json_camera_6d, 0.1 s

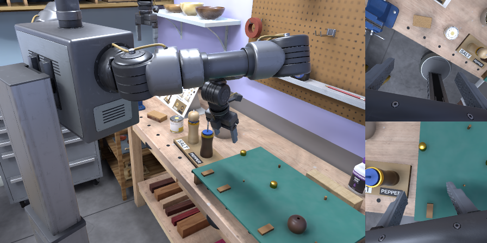R 162 52 1041, 26 70 66, 71 33 -62, 72. L -172 -395 1340, -1 89 45, 72 32 -61, 110. Base. Camera 725, 1 -89 -45
{"right": {"position": [0.162, 0.052, 1.041], "rotation": [0.655, -0.633, 0.413, 0.710, 0.327, -0.623], "gripper": 0.072}, "left": {"position": [-0.172, -0.395, 1.340], "rotation": [0.691, -0.324, 0.646, 0.722, 0.317, -0.614], "gripper": 0.110}, "base": [0.000, 0.000, 0.000]}

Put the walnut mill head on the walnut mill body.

{"right": {"position": [0.192, 0.087, 1.001], "rotation": [0.725, -0.597, 0.344, 0.626, 0.361, -0.691], "gripper": 0.072}, "left": {"position": [-0.172, -0.395, 1.340], "rotation": [0.692, -0.324, 0.646, 0.722, 0.318, -0.614], "gripper": 0.110}, "base": [0.000, 0.000, 0.000]}
